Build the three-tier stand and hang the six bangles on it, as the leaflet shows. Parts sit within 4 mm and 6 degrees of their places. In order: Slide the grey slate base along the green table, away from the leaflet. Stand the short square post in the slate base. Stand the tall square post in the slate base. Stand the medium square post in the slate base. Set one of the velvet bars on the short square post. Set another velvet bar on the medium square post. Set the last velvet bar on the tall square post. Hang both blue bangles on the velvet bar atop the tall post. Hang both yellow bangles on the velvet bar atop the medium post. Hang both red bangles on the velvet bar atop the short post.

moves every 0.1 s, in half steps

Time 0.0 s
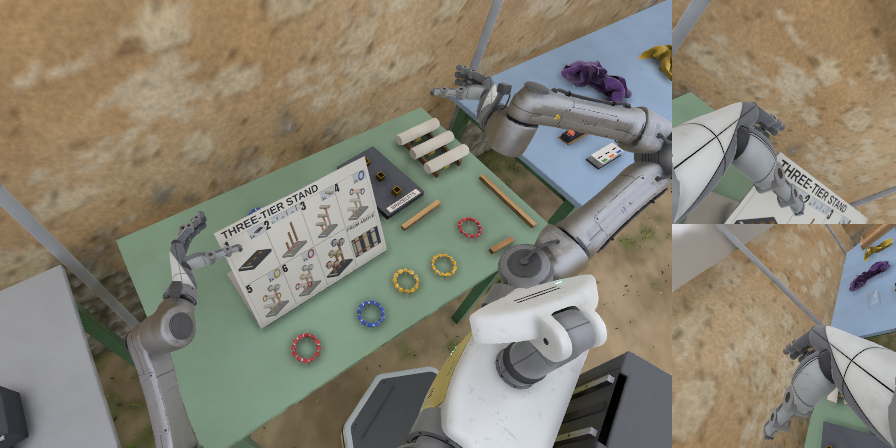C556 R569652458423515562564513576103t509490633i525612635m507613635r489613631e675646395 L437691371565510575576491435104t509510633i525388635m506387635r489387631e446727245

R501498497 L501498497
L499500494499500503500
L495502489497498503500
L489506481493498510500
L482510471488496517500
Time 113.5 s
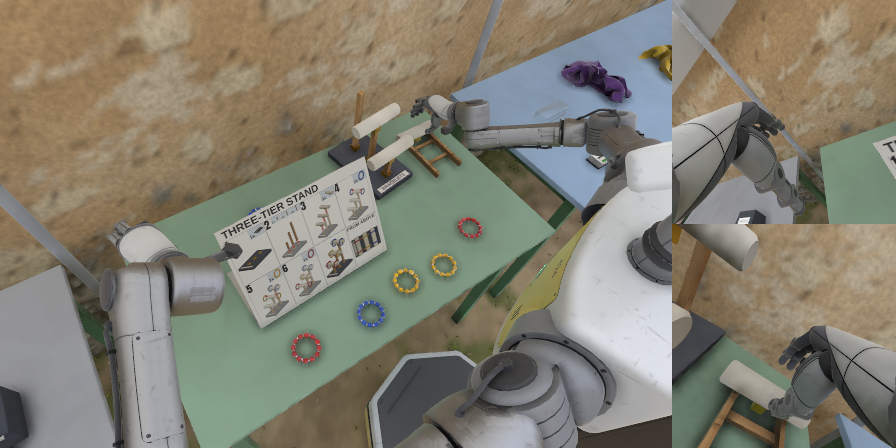C556 R577735513481594528449466579055t513515634i525586636m507587635r489587632e675673438 L420664341471593524571537440104t509510633i525388635m506387635r489387631e471630227

R499532503
R495540504
R498538505
R499532503
R500522500
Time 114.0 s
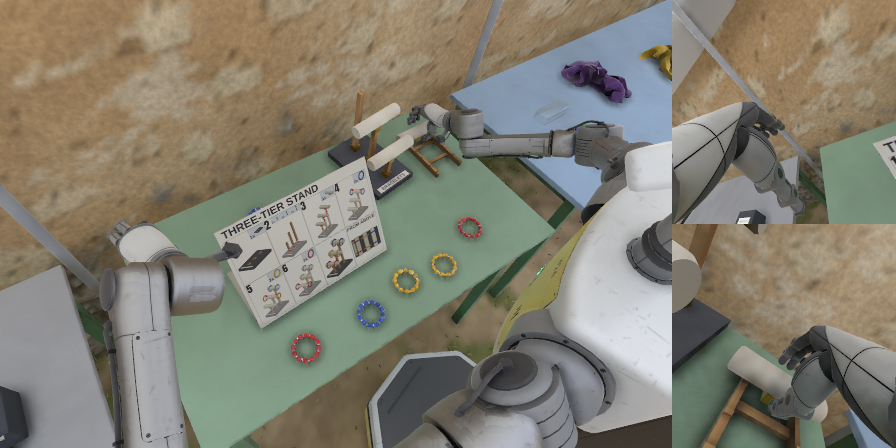C556 R576745515481594528449466579055t513515634i525586636m507587635r489587632e671680435 L420664341471593524571537440104t509510633i525388635m506387635r489387631e471630227

R500510500
R500502500
hold
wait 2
Rt501505500i500496500m500496500r500496500
Rt501506500i500494500m500495500r500495500
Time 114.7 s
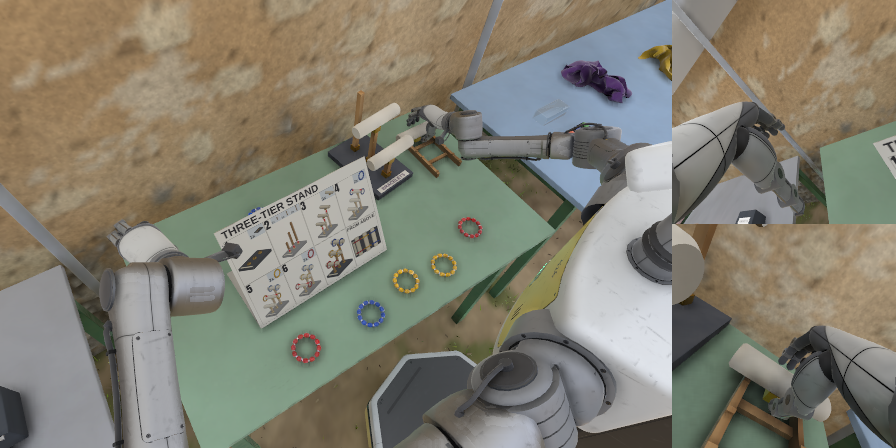C556 R576746515481594528449466579054t513516634i525586636m507586635r489586632e670682435 L420664341471593524571537440104t509510633i525388635m506387635r489387631e471630227

Rt501506500m500495500r500495500
Rt501504500i500494500m500495500r500494500
Rt501504500i500494500m500495500r500494500
Rt501504500i500494500m500495500r500494500
R502498499501498502500t501504500i500493500m500495500r500494500
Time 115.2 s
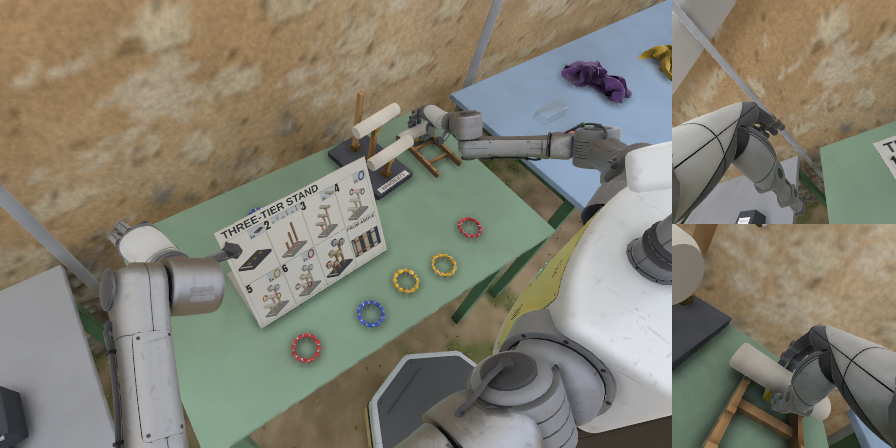C556 R576746515481594528449466579038t514522634i525576636m507577635r489577632e670682435 L420664341471593524571537440104t509510633i525388635m506387635r489387631e471630227

Rt500499500i499498500m500495500r500494500
Rm500495500r500499499
Rt501509498i499494498m500499499r500498499
R501498497t502519496i499489497m500498498r500498499
R501492497t502525494i499486496m500496498
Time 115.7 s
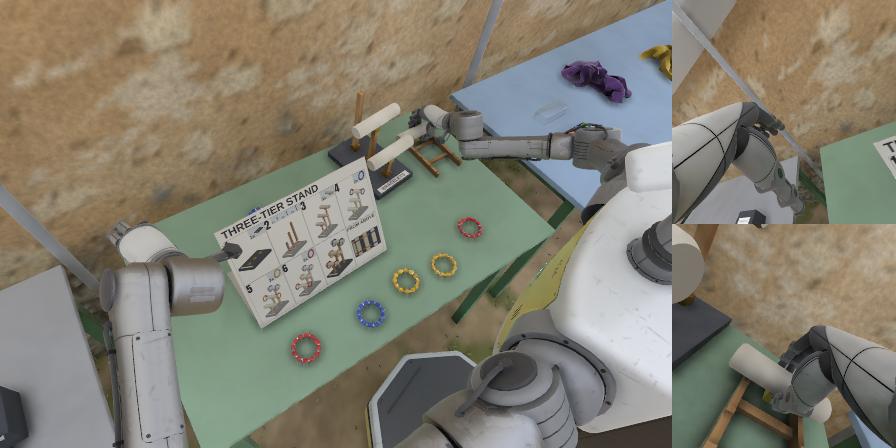C556 R576746515480594528448465578035t514522634i525573635m507574635r489574631e670682434 L420664341471593524571537440104t509510633i525388635m506387635r489387631e471630227

R502480499t502524495
R502466499t502523495
R499448498502502499500t502523495r500497499
R496430500t502523495e508450527
R488416503501504502500t502523495e504442531
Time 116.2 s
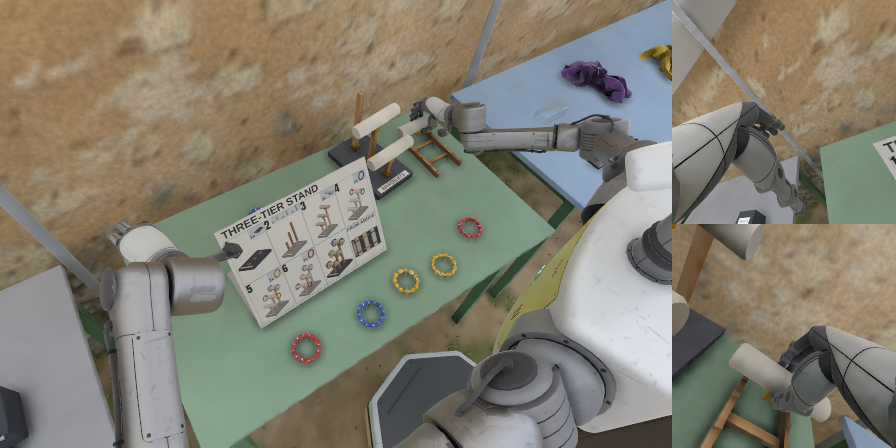C556 R575736515481594529449465579034t514523634i525573635m507574635r489574631e673675438 L420664341471593524571537440104t509510633i525388635m506387635r489387631e471631227

R484408508501506502500t502523494
R475402512503508503500t502523494
R468402512503508503500t502523494
R462402513503508503500t501523494m499495498
R459402512503508503500t501523494e464464528
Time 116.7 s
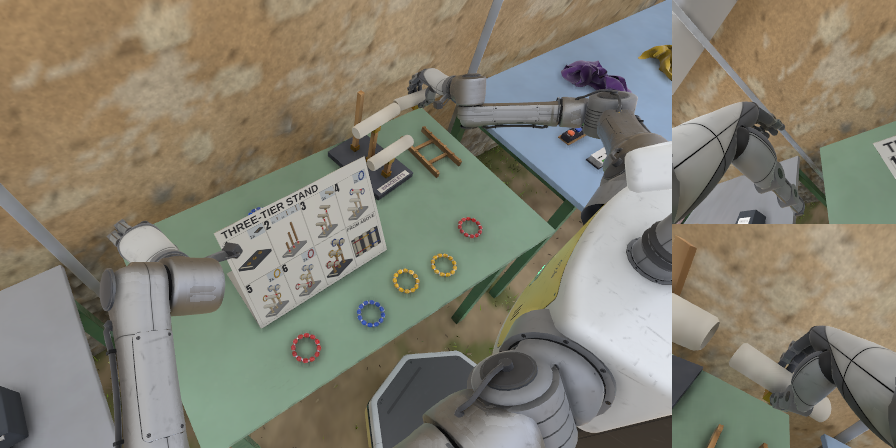C556 R568710519481592533456462581034t514523634i525573636m507574635r489574631e670662445 L420664341471593524571537440104t509510633i525388635m506387635r489387631e471631227

R457404507503508501500t501523494e460464527
R455406503503506501500t501522495m500495499e457466526
R454406495t501522494e459464526
R457408487498500501500t501523494
R456410476496496500500t501523494
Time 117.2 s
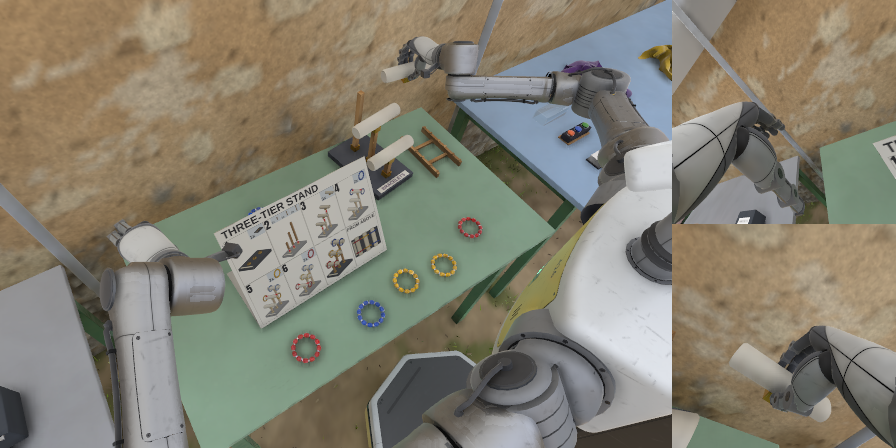C556 R557688520481592535459460582034t514523634i525573635m506574635r489574631e661652451 L420664341471593524571537440104t509510633i525388635m506387635r489387631e471631227

R454414468497492497500t501523494
R455420459496490495500t501522494
R453426451493486494500t501522494r500498500
R450438448492484493500t501523494
R442452447493482490500t501523494
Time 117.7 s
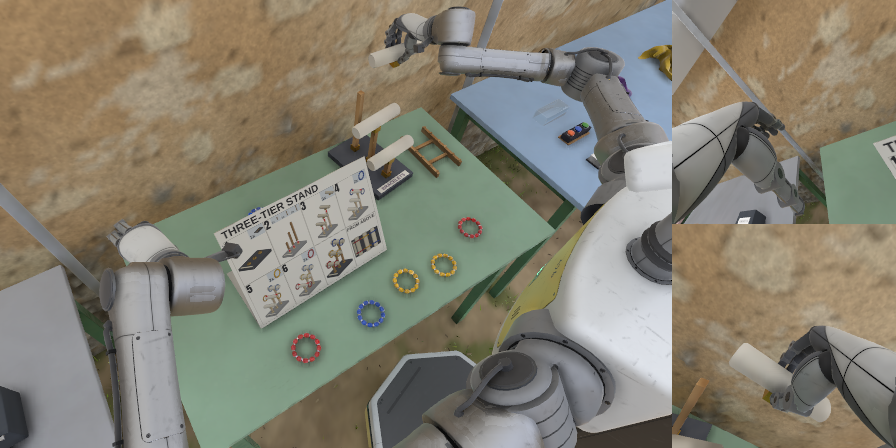C556 R544667509482594528451466580034t514523634i525573635m506574635r489574631e651643455 L420664341471593524571537440104t509510633i525388635m506387635r489387631e471630227

R434470449493484485500t501522494r500496499e427480514
R429486456496486482500t501522494e413488512
R425510466497488479500t501522494e406500506
R426532475499490478500t501523494r500497499e403508501
R437548483501492479500t500523494
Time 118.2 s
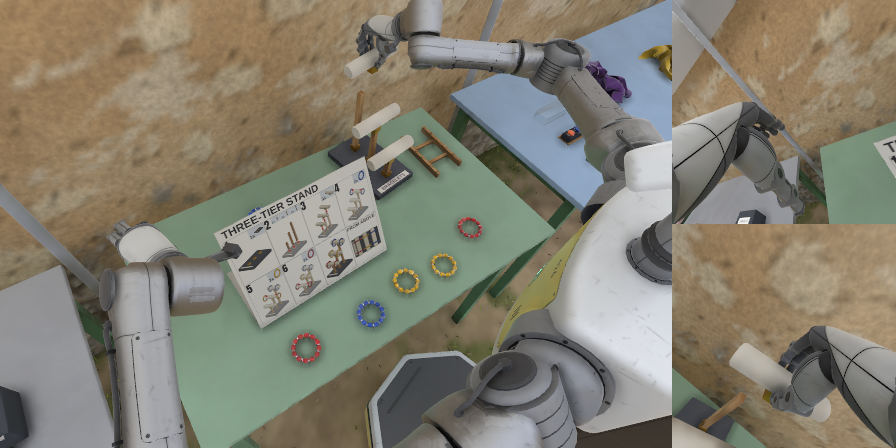C556 R524666498496597522435481574034t514523634i525573635m506574635r489574631e630641458 L420664341471593524571537440104t509510633i525388635m506387635r489387631e471630227

R456556490502494486500t500523494
R475554494502496490500t500523494
R490544498t500523494
R497528499t500523494
R502518499t500522494i499487497
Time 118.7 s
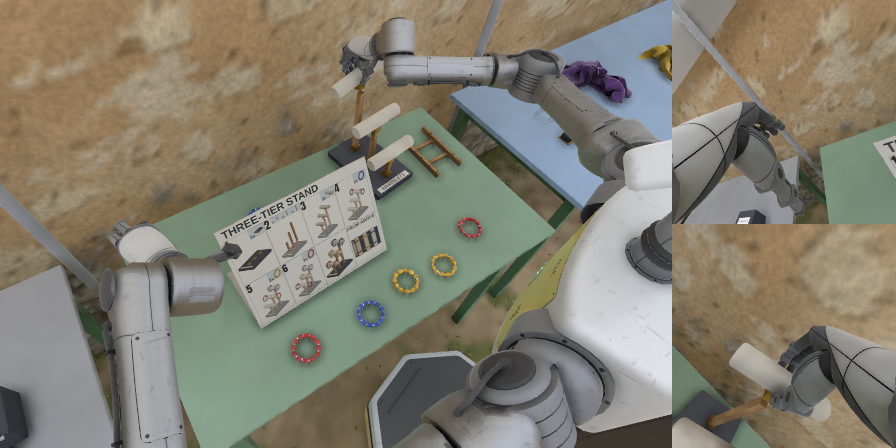C556 R516679496504597523431485571034t514523634i525573635m506574635r489574631e621646456 L420664341471593524571537440104t509510633i525388635m506387635r489387631e471630227

Rt500522494
Rt500522494
Rt500522494m500495498
Rt500522494
Rt500522494
Rt500522494
R504498500t500522495
Rt500522495
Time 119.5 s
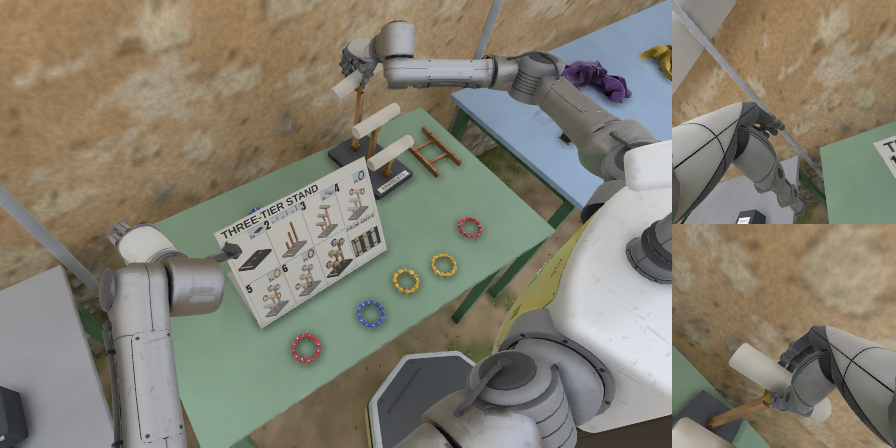C556 R516680496503597524431485571034t514523634i525573636m507574635r489574631e621647456 L420664340471593524571537440104t509510633i525388635m506387635r489387631e471630227

R504498500t500522495
Rt500523494
Rt500523494
Rt500523494
R504500500t500523494
R505506502500500504500t500523494
R505508502t500523494
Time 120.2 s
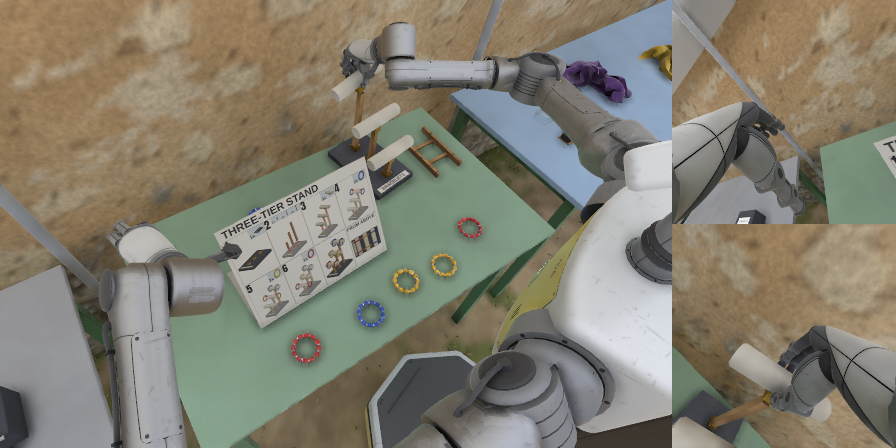C556 R517682497502597523432484571034t514523634i525573636m507574635r489574631e622648456 L420664340471593524571537440104t509510633i525388635m506387635r489387631e471630227

R504506500500500504500t500523494
R504502500t500523494
R506500499t499523494
R506500499t499523494
R508500498t499523494
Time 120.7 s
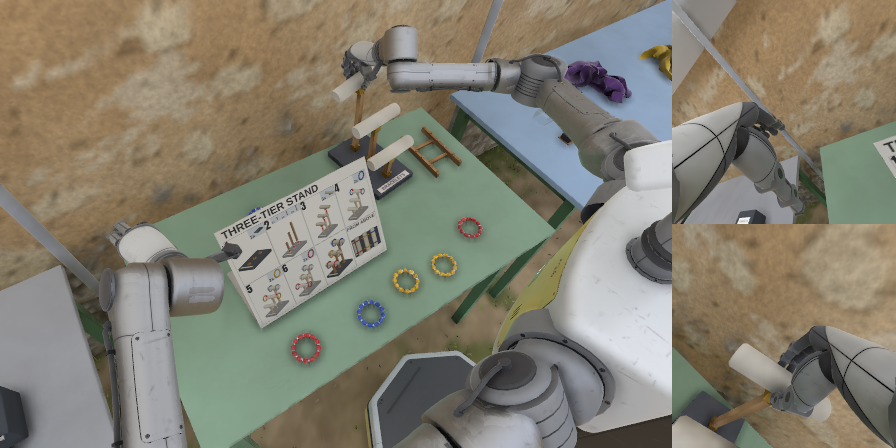C556 R518683497500597523432483571034t514523634i525573636m507574635r489574631e623649456 L420664340471593524571537440104t509510633i525388635m506387635r489387631e471630227

R508500498t499523494
R508500498t499523494
R510500498499500503500t499523494
R512500497500500509500t499523494
R512500497501500517500t499523494
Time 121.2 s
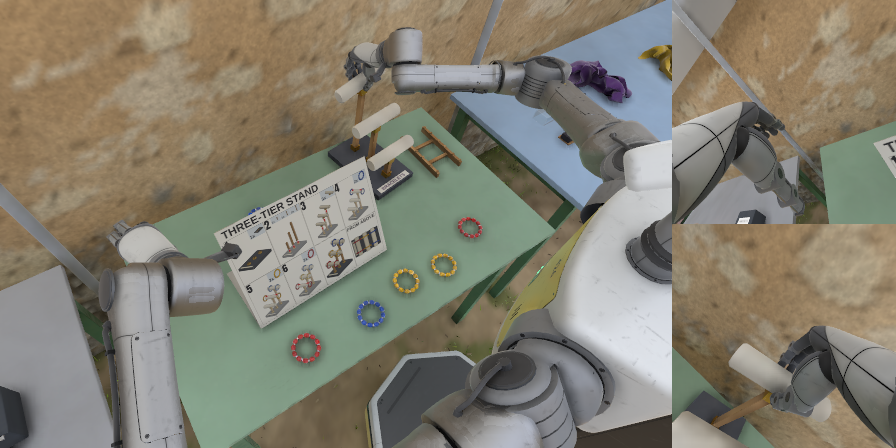C556 R519683497498597523432481571034t514523634i525573636m507574635r489574631e626650456 L420664341471593524571537440104t509510633i525388635m506387635r489387631e471630227

R513502499502500519500t499523494
R513504499502500519500t499523494
R511506499502500519500t499523494e527518496
R508506498502500519500t499523494
R505504497500500515500t499523494
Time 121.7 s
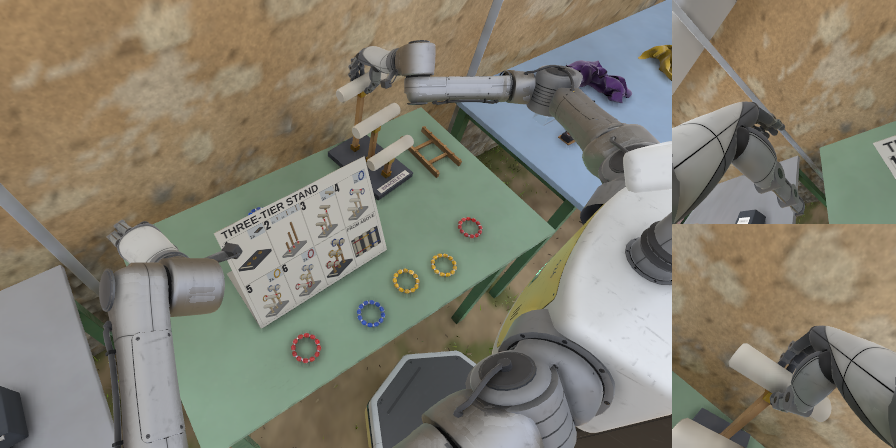C556 R521685497480595525437468571034t514523634i525573636m507574635r489574631e635655455 L420664341471593524571537440104t509510633i525388635m506387635r489387631e471630227

R505504497500500509500t499523494
R504508498t499523494
R502508499t499523494
R502506499t499523494
Rt499523494r500498500
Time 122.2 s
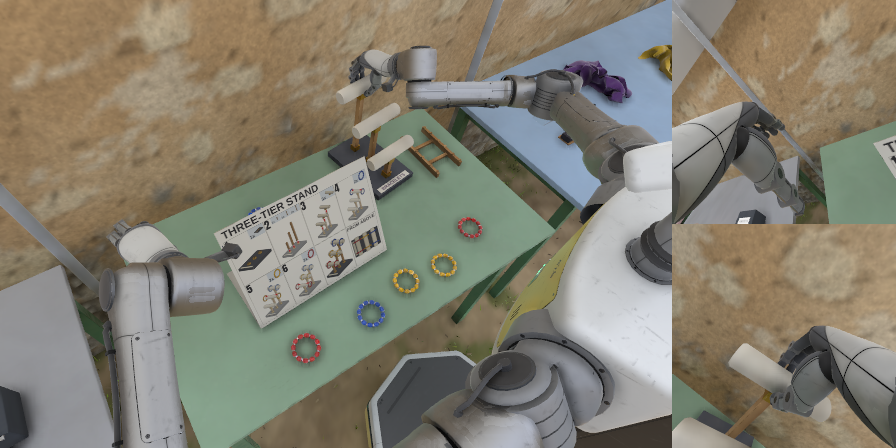C556 R521687497477594525438466571034t514523634i525573636m507574635r489574631e637657454 L420664341471593524571537440104t509510633i525388635m506387635r489387631e471630227

R504500498t499523494
Rt499523494
Rt499522494r500497499
Rt499522494r500496499
Rt499522495
R502500499t499517497i499490498m500496499r500498500
Rt499506499i500497499m500499500r500499500
Rt500499500i500501500m500501500r500501500
hold
Ri500501500m500501500r500501500
Rt500499500m500501500r500501500
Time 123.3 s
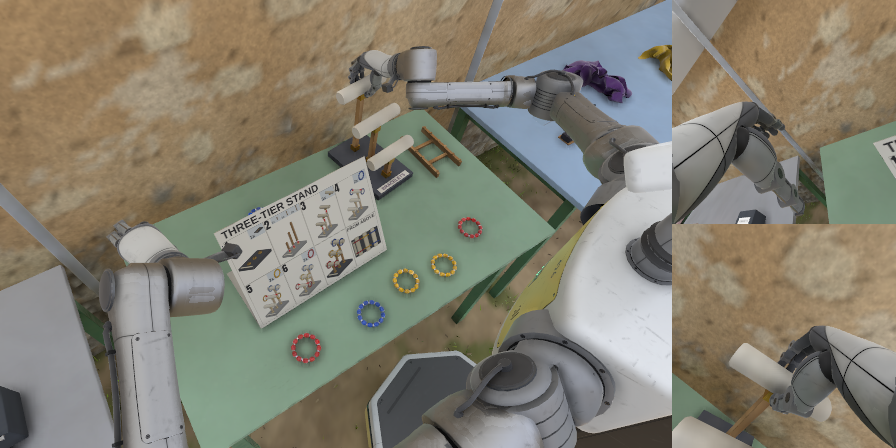C556 R521687497477594525438466571038t514521634i526576636m507576635r489576632e637658454 L420664341471593524571537440104t509510633i525388635m506387635r489387631e471630227

Rt500497500i500503500m500503500r500503500
Rt499494500i500508500m500507500r500508500
Rt499492500i499511500m500510500r500511500
Rt499495500
Rt500499500
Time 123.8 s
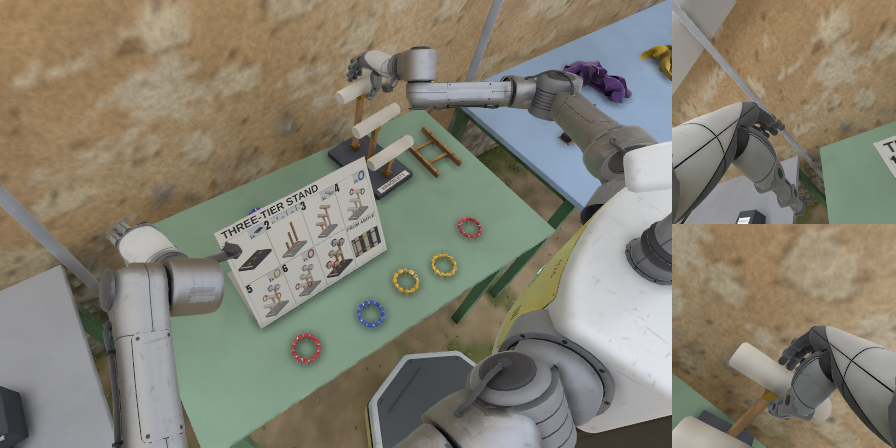C556 R521687497477594525438466571056t513514634i525587636m507586635r489587632e637658454 L420664341471593524571537440104t509510633i525388635m506387635r489387631e471630227

hold
R502496499
R504492498
R504486498
R505474496
R506462493
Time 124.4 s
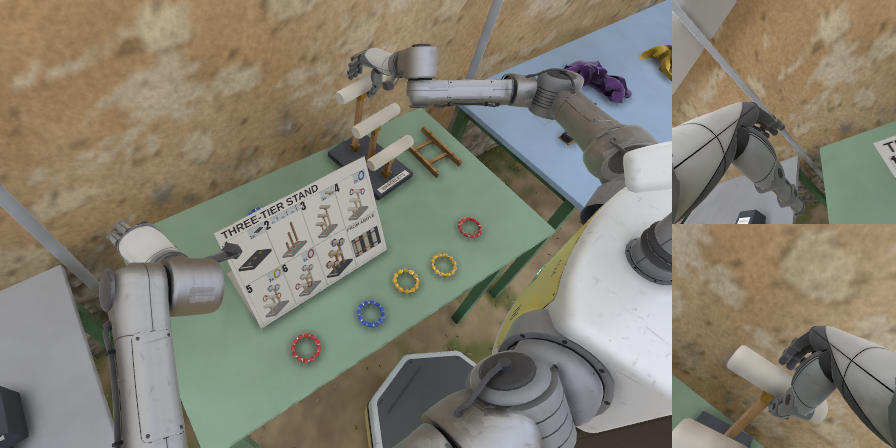C556 R521685497477594525438466571056t513515634i525587636m507587635r489587632e637656454 L420664341471593524571537440104t509510633i525388635m506387635r489387631e471630227

R507452492
R508450494
R508460494
R506472495
R503486497
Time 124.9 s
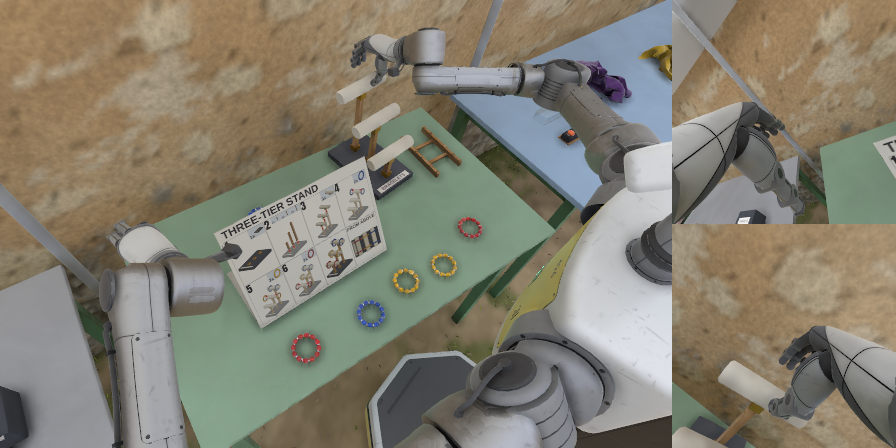C556 R523674495477594525438466571056t513515634i525587636m507587635r489587632e638651456 L420664340471593524571537440104t509510633i525388635m506387635r489387631e471630227

hold
hold
hold
B500500499
B501500493
B504500481
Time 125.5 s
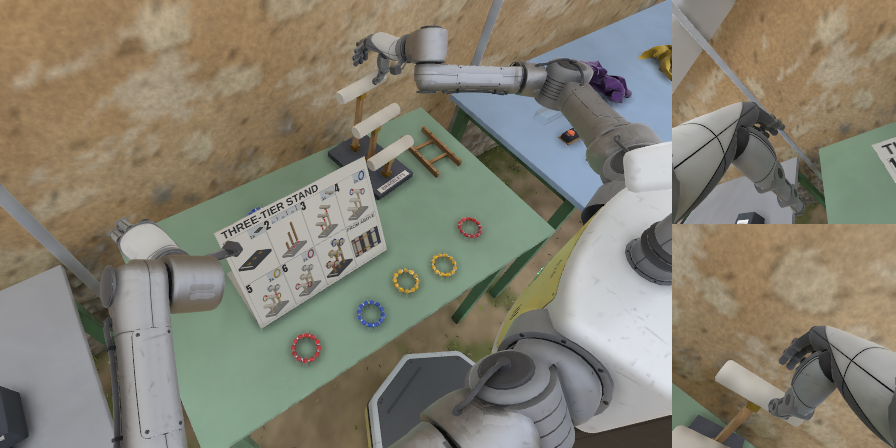C556 R525674496478594525439466572056t513515634i525587636m507587635r489587632e639651456 L420664343472593525570538439104t509510633i525388635m506387635r489387631e471630228

B507500467
B510501454
B512501444
B513500436
B514500429
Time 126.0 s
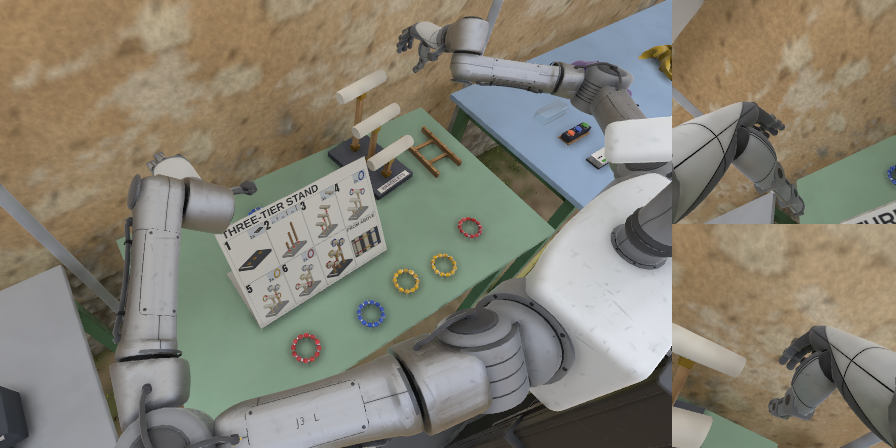C556 R560674514483594529454466582056t513515634i525587636m507587635r489587632e661651452 L427664384477593530556537426104t509510633i525388635m506387635r489387631e455631258

B515500425
B515500425
B515500427
B514500431
B513500438
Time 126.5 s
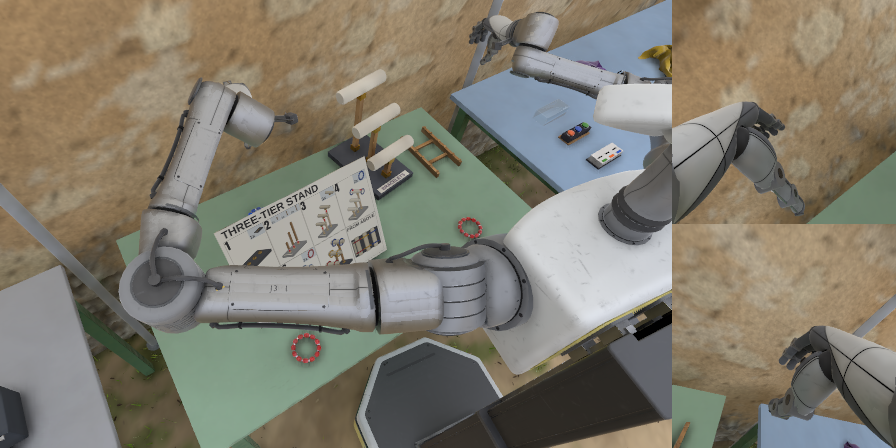C556 R613674525492594533478466592056t513515634i525587636m507587635r489587632e694651438 L450664436486593534535537414104t509510633i525388635m506387635r489387631e443630307

B511500447
B508500460
B505500473
B503500486
hold
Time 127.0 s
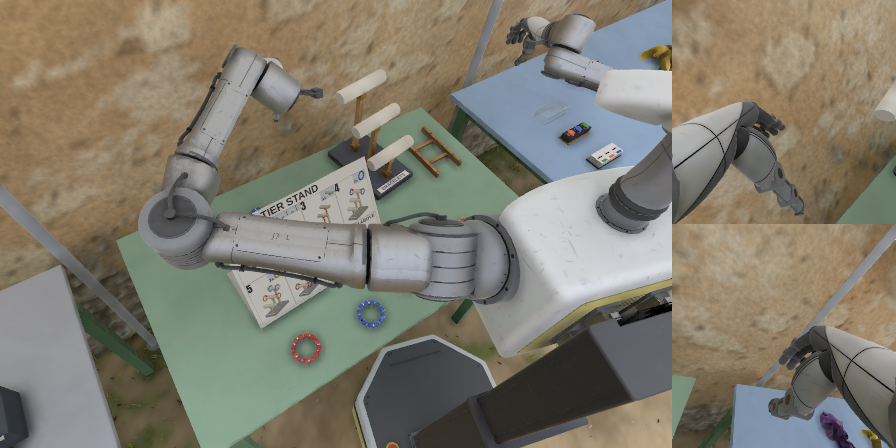C556 R635674526495594533488466593056t513515634i525587636m507587635r489587632e709651428 L464663455490593536525537411104t509510633i525388635m506387635r489387631e443630332

hold
hold
hold
hold
R497502488502496499500t500498500i500502499m500502500r500502500 L498500501499496498500t500498501i500502501m500502500r500502500
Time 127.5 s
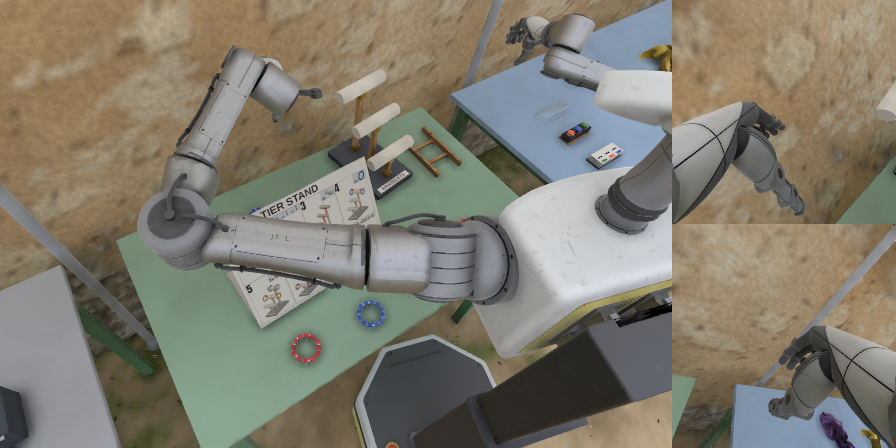C556 R635674525495594533488466593056t513515634i525587636m507587635r489587632e709651428 L463664455490593536525537411104t509510633i525388635m506387635r489387631e443630333

R488506475504492498500t499495500i500505499m500506500r500506500 L491502504496492495500t501495501i500505501m500505500r500505500
R478514457505484497500t499492500i500508500m500509500r500509500 L483508510492488493500t501494500i500504500m500505500r500505500
R468520440509478496500t498490500i500510500m500510500r500510500 L477512517490482489500t501495500m500505500r500505500
R459526426511472495500t498489500i500511500m500511500r500510500 L471516522489476485500m500504500
R452530416512468497500t498491500i500509500m500509500r500509499 L464522523485472483500i500496498r500502500
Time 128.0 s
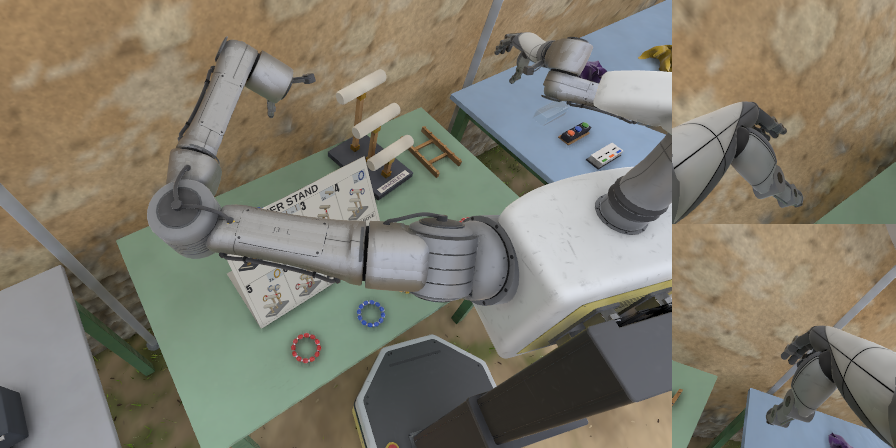C556 R626679511492591540470460586083t511501634i525601635m507601635r489601632e713655423 L457667459495596526543526414091t510503634i524397637m506395635r489394631e444633339

R450534411514466496500 L462526522483474482500t500498500i500493498m500501500
R450534411513466494500e516528473 L464530521481474482500t500493501i500496499m500501500
R450534411513466494500e511524477 L467532520481474482500t500501500i501495498m500499500
R450532411513466494500 L470534516482476484500t500502500i501498499m500499500
R450534411511466495500 L476532511481476487500m500499500
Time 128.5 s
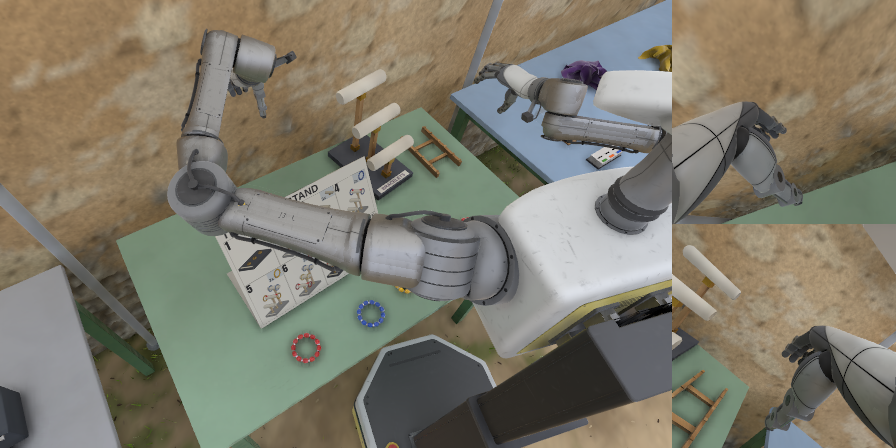C556 R612688488483586547443452567090t510498634i525604635m507605635r489606631e718663415 L448677464508599509565502424090t510502634i525396637m506395635r489394631e447637352

R450532411512466497500 L486526504482474489500i500497498
R450534411514466496500 L505520496483474497500i500496498m500501500
R451532413513466494500 L519512484484474503500i500496498
R451534413513466494500 L538502473486476513500t500497500i500493498
R453532414513466494500e491526491 L554492464488476521500t500491501i500496499m500503500
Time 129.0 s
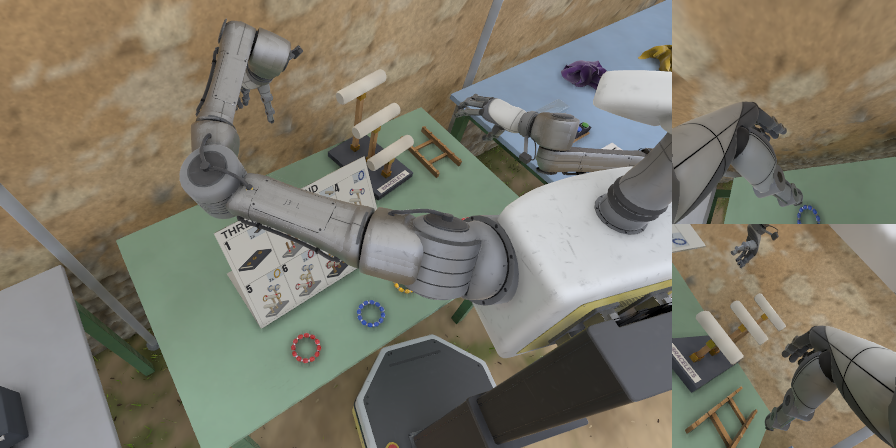C556 R600696467474582551426449543090t510498634i525604635m507605635r489606631e717673409 L451681462508600497580492440089t510501634i524396637m506395635r489394631e451636361

R452532412511466495500e490524493 L564486457490478527500t500485501i500501500m500504500
R451532413511466495500e485526496 L569484455491482528500t499504499i500494498m500499500
R449534413513466494500e481528498 L568486453494484529500i501496498e515474533
R449534413513466494500e478526501 L567488454495484531500i501494498e519460540
R452532414513466494500e478522504 L560494453492486530500e523456545
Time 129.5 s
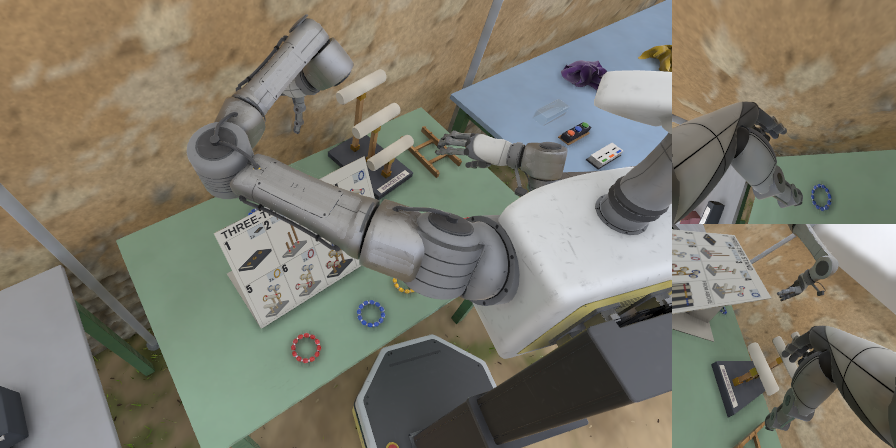C556 R585705442461577551414451509090t510498634i525604635m507605635r489606631e713681408 L468678449480598490589514457090t510502633i525397637m506395635r489394631e453630368

R452532414513466494500e474520510 L554504451489486529500t500501500i500496498e529460548
R449532413511464495500e469520514 L545520450487486528500i500496498e533456553
R450532415511466495500e465518519 L533536452486488526500t500499501i500493498e541444556
R450532415513466494500e458514524 L510552456481488522500t500494501i500494498m500502500e539460550
R449534413513466494500e454514528 L492568460479490516500t500489501i500497499m500503500e532488540
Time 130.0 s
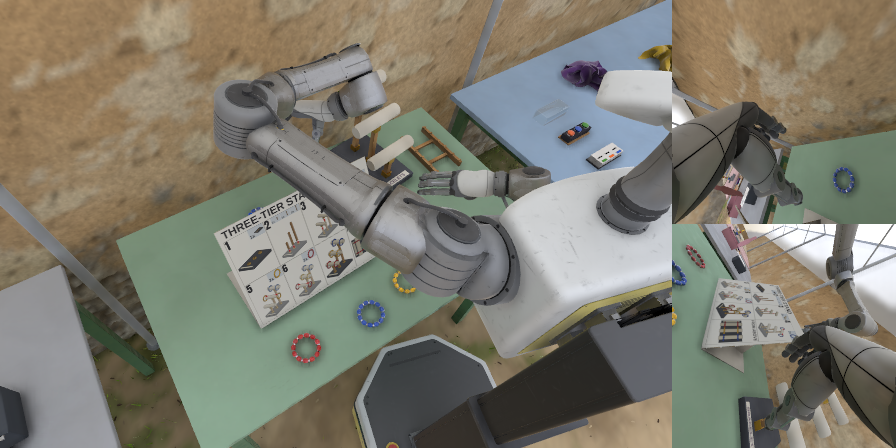C556 R571714419450573547413456476090t510498634i525604635m507605635r489606631e705687410 L475687436460588475589530465087t510499634i524395637m506396635r489394631e462618380

R448534416513466494500 L476582467477492508500t500486501i500501500m500504500e527504534
R447532414513464494500 L464590475478494504500t500491500e525502530
R450532415512464492500 L457588483479498499500t498510499i501496498m500497500e529502533
R450532415512466492500 L455586488480500496500i501494497e524510528
R450532415513466494500 L452584491480500496500i501494497e516532521
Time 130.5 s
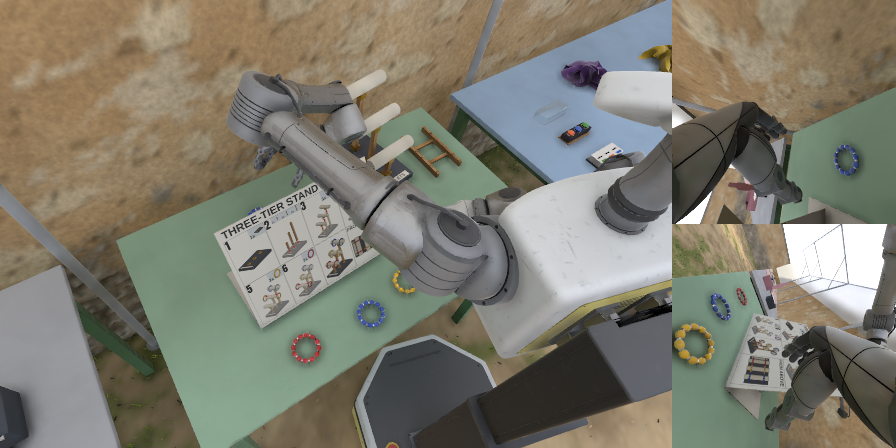C556 R557722396441571539424466445090t510498634i525604635m507605635r489606631e689690419 L464711431460581456589524462088t510501634i525396637m506396635r489394631e468619388

R450532415513466494500 L449588490480502496500e508552512
R450532415512466492500 L449590490480506496500i500500499e506560508
R448532416512466492500 L450588492482508495500
R450532415512466492500 L455586494484508494500
R450532415513466494500 L464584494485508496500
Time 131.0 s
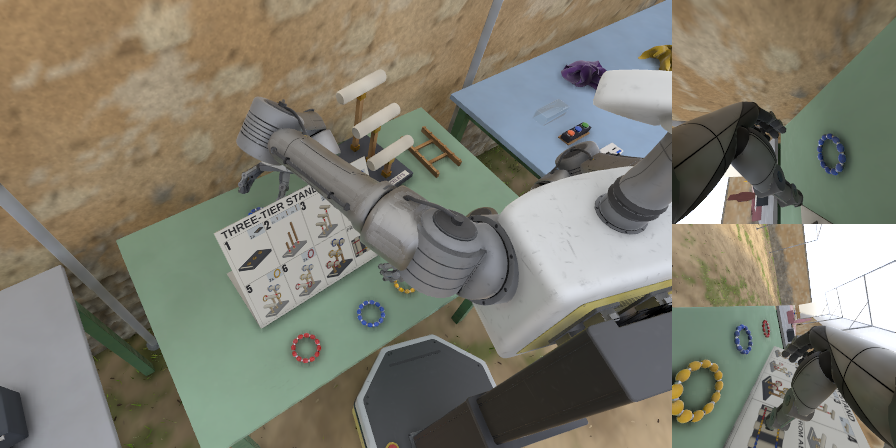C556 R542731373434570528443478421090t510498634i525604635m507605635r489606631e663691426 L451735428461573444588512455091t510502634i525396635m506395635r489394631e470634391

R451530417513466494500 L476572496489506496500
R451530419512466492500 L488556497495504498500
R457534425510470493500 L497538497
R464538437509474496500 L501522497
R477540455507482497500 L502506499
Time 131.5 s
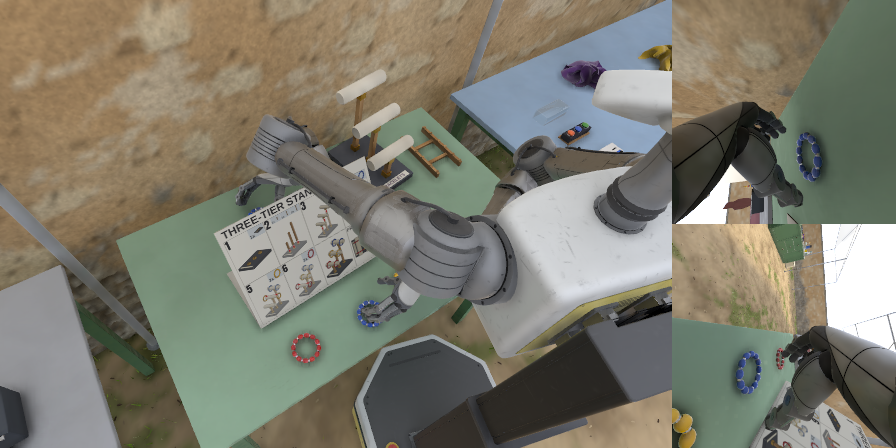C556 R530741353431570517466489407090t510498634i525604635m507605635r489606631e634688427 L448747428461571442587509452091t510502634i525396635m506395635r489394631e474645392

R487538473504488498500
R496528486
R500518496
R502510499
L503498497
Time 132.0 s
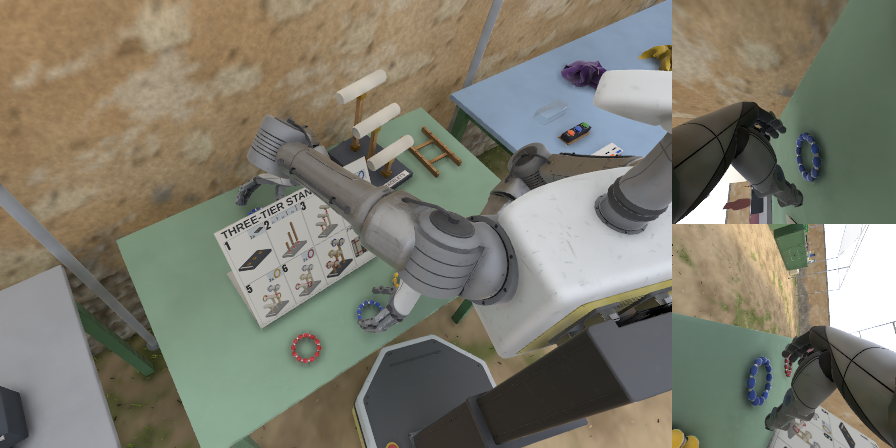C556 R529747351431571515469490406090t510498634i525604635m507605635r489606631e631691424 L448747428460571442587509452091t510502634i525396635m506395635r489394631e474645392

R502498499502500499500
hold
hold
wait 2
L504496500
R503500501
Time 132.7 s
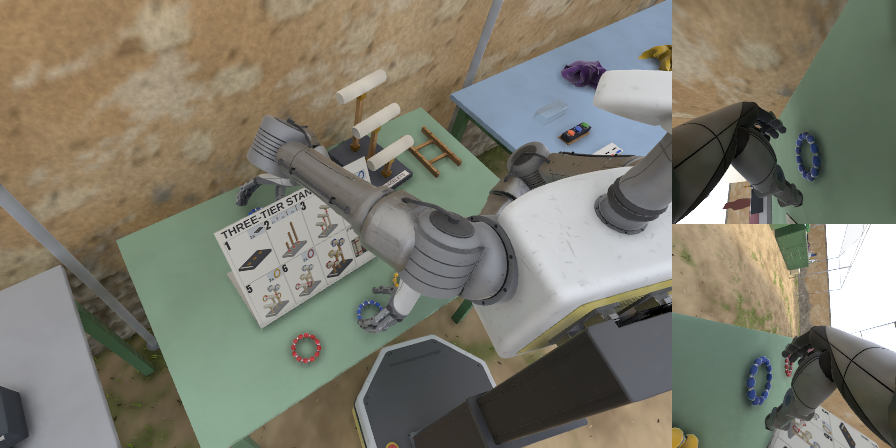C556 R529747351431571516469491405090t510498634i525604635m507605635r489606631e630691424 L448747428461571442587509452091t510502634i525396635m506395635r489394631e474645392

hold
hold
hold
R502504499 L501502497
R502512499 L501510497500502500500
R502522499 L501522497
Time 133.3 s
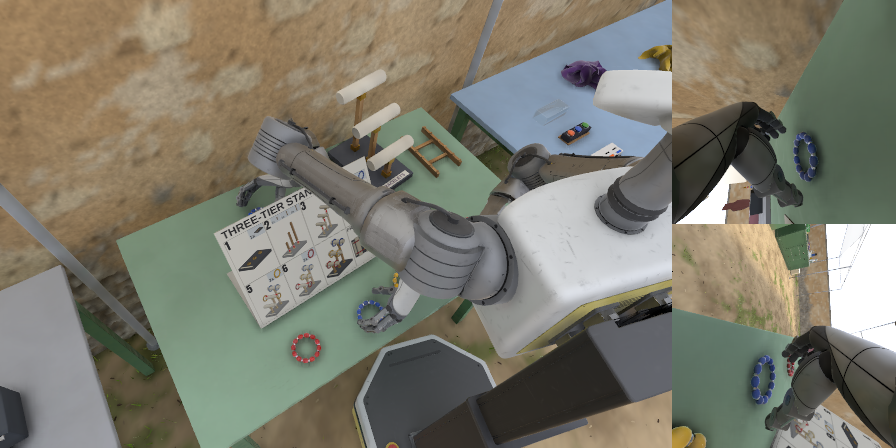C556 R529749352431571516469491405090t510498634i525604635m507605635r489606631e631692424 L448748428460571442587509452091t510502634i525396635m506395635r489394631e474646392

R504526498498500501500 L499528498
R504524498 L499524498
R502518499 L501516497
R501512497 L504510498
R501506497 L502504499
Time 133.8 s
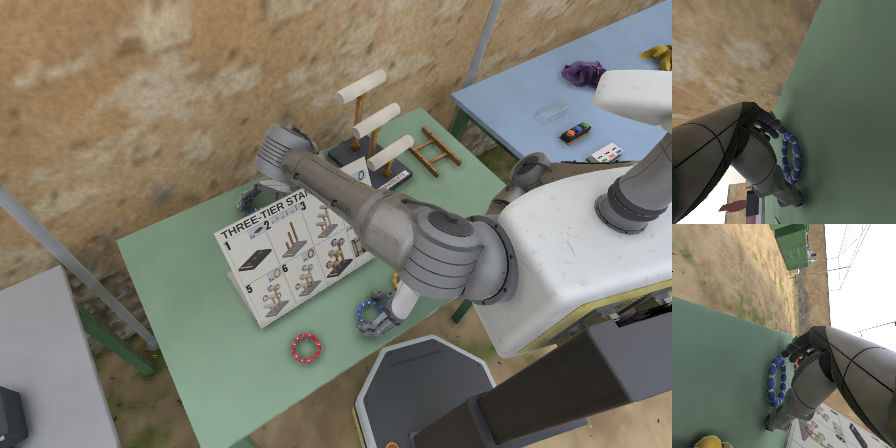C556 R529754351431571515469490406091t510497634i525604635m507605635r489606631e634696420 L448754428460571442587509452091t510502634i524396635m506395635r489394631e476651392

L502500499
hold
Rt500501500
Ri501500500
Ri501499500m500498500r500497500 Lt500499500i501503500m500502500r500502500
Rt501504500i501495500m500495500r500493500 Lt501496500i501506500m500505500r500505500
Rt501508500i501492500m500491500r500491500 Lt501492500i501510500m500509500r500508500
R503502501499502498500t502511500i501488500m500490500r500490500 Lt502489500i501512501m500510500r500510500
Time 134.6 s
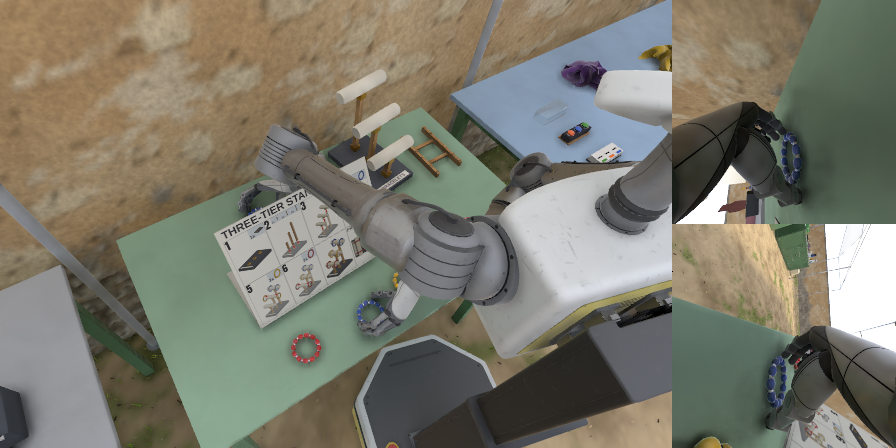C556 R529754351431571515469490406083t510500634i524601635m507597635r489597631e633696420 L447754428460571442587509451081t511499634i524401635m506402635r489401631e476651392

R503502501t502512500i501487500m500489500 Lt502488500i501507501m500511500r500511500
Rt502512500i501494500m500495500r500494501 Lt502490500i501507500m500505500r500505500
Rt501506500i501493500m500496500 Lt501495500i501505500m500504500r500504500
Rt501506500i501494500r500497500 Lt501495500i501505500
Rt500504501i501497501m500499500r500497500 Lt500494501i501504501r500504500
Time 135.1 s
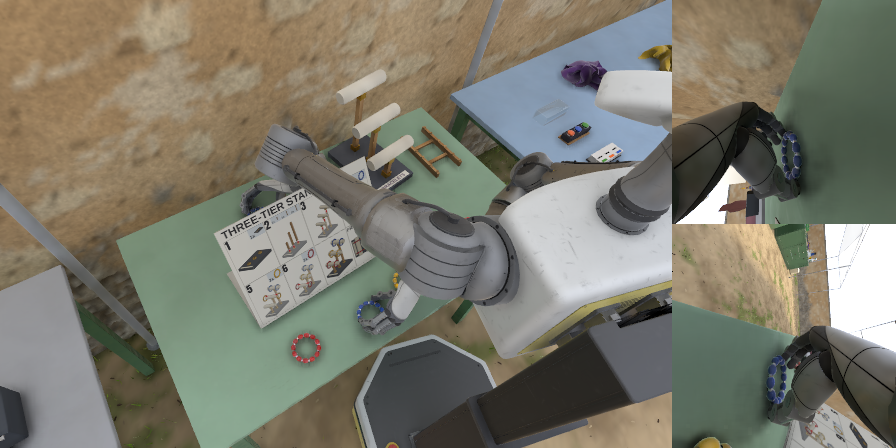C556 R529754351432571516468490406068t512507633i524595635m507589635r489590632e633696420 L448754428460571442587510452068t512492634i524404635m506411635r489410631e476651392

Rt501511501i500494501m500498500r500497500 L501502497498500501500t501487500i500507501m500503500
Rt501518499i500490500m500496499 Lt501481499i500511500m500504499
R500502500t501519498i500489499 L501500497t501482498
R500496500t501518498i500488499m500497499r500499500 L501494497t501482498i500513499m500504499r500502500
R500484500t501518499i500486500m500495500r500497500 L501482497501500497500t501483499i500514500m500505500
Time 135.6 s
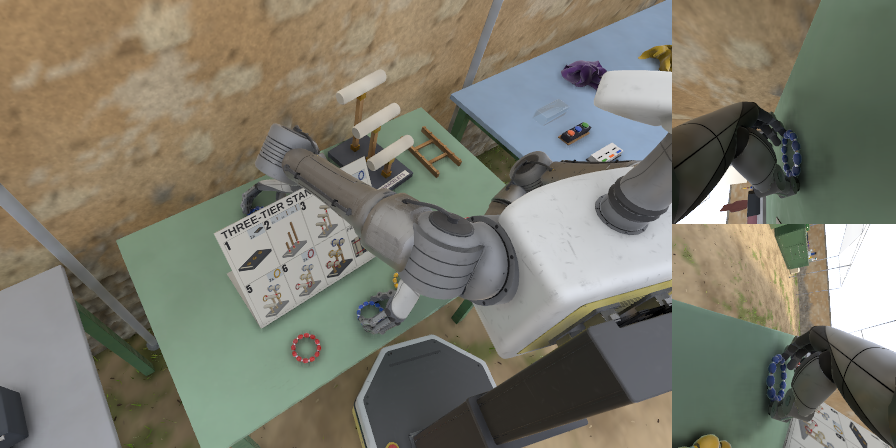C556 R529754352432572516468490406062t512512634i525595635m507586634r489587632e633695421 L448754428460571442587509451063t512488634i525403635m506415634r489413631e477651393

R502468499t500515499i500487500m500496500 L502468499t500485499m500504500
R503448507498500501500t500512499i499488500m500499500 L508450503504498494500t500488499i499512500m500501500
R506432517495502503500t500507499i499489500m500502500 L515440508506496489500t500491499i499511500m500498500
R506420532491506504500t500505499i499491500 L524436520507494481500t500493499i499509500
R508412545489508505500t500504500i499492500m500502500 L534438526508492474500t500494499m500498500
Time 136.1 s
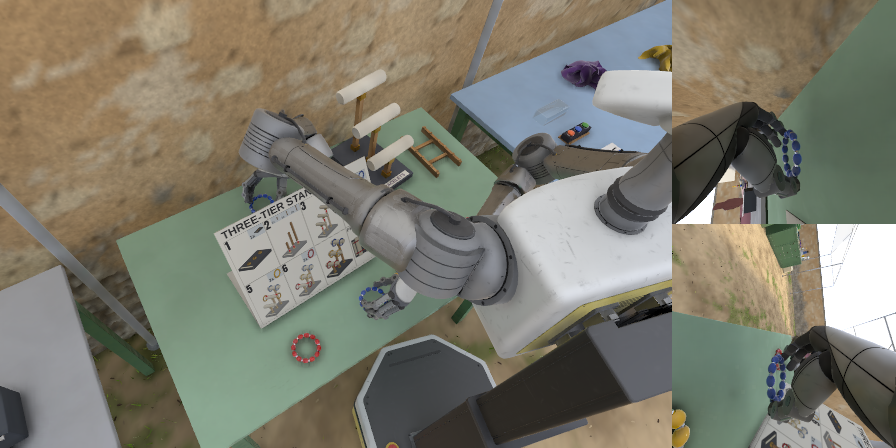C556 R529740355431571514466486407062t512511634i525595635m507584635r489584632e634687428 L450742430468576444589503454063t512489634i525403635m506416635r489414631e471640390

R508410556485508505500t500505500 L537440531512492468500t500494500i499508500
R509414562483510506500t500506500i499492500 L540442534513492467500t500493500i499509500
R509418566481512507500t501509500i499491500 L540444534515492466500t500492500
R510422570481512507500t501511500m500499500 L541444536515492466500t500490500
R511424572481512507500t501512500i499491500 L541444536517492466500t501489499i499509500
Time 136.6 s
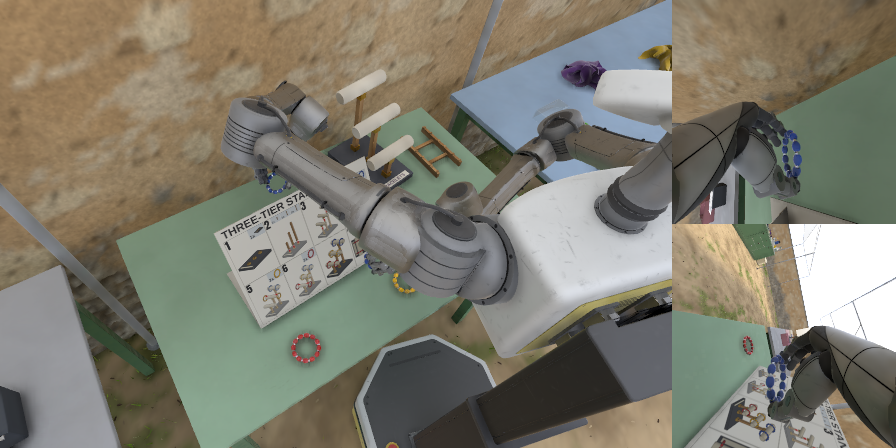C556 R531715375429570509458468415063t512510634i525594635m507585635r489584632e647675438 L463726441499589454589480459064t512489634i525404635m506415635r489414631e464629384

R510426575479512507500t501512499i499490500 L541444536517492466500t501488499i499511500m500501500r500501500
R510430579479512507500t501511499 L539446537520490467500t501488499
R511434581479514507500t501510499i499491500 L540446539520492467500t501489500i499510500
R511434581477514508500t501509500 L540446539521492468500t501490500i499509500
R514436582477514508500t501508500 L539448537521492468500t501491500
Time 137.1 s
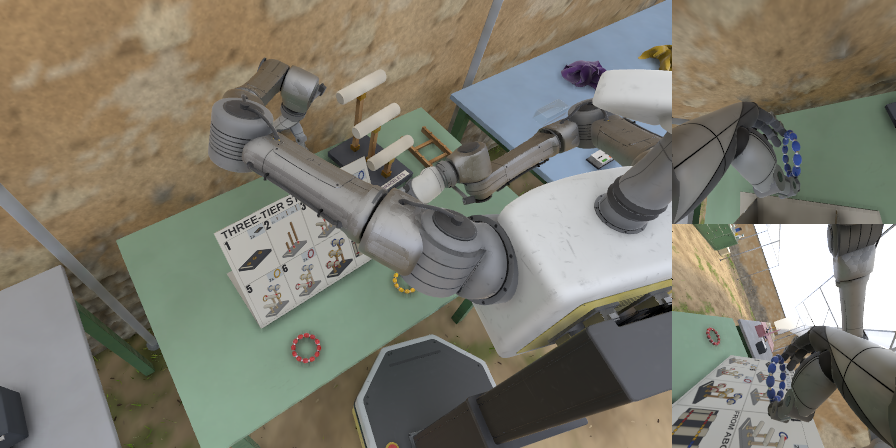C556 R534696396426567503451449429062t512511634i525595635m507585635r489584632e662668441 L475712453529591472583461460063t512489634i525404635m506416635r489415631e460624378

R514440586477514506500t501508500i499492500 L539448537522492468500t501491499
R513444589477514506500t501508500i499491500 L537448538523492469500t501491499
R513446589476516509500t501509500 L537450538523492469500
R513450589476516509500 L537450538523492469500
R514454593476516509500t501510500i499491500 L535450537524492471500t501492500i499508500
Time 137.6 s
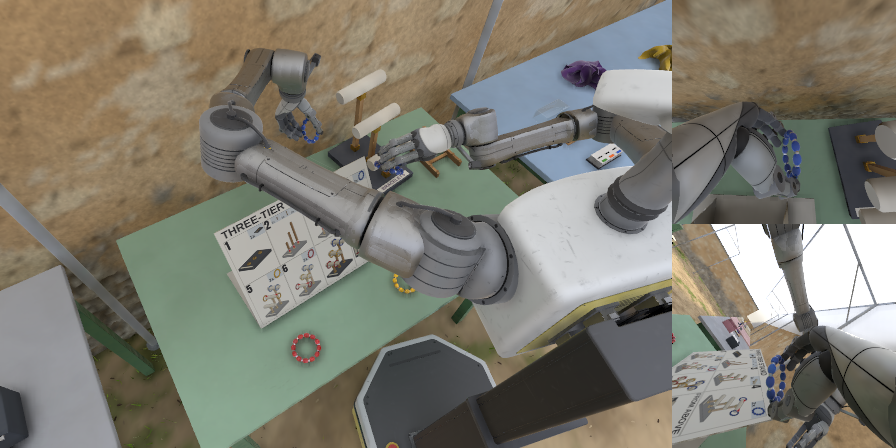C556 R536681420422562498447432449063t512510634i525594635m507585635r489584632e674663441 L485699465555583493573448456063t512489634i525404635m506416635r489415631e456625373

R514456593475516507500t501511499i499490500 L535450537526492470500t501492500
R515460594475518507500 L535450537527492472500t501492500
R513464595474518510500t501511499 L532454536525492473500t501492500
R515470599474518510500t501510500 L532460531523492474500i500509500
R514474602473516508500i499491500 L531472528520494477500t501491500
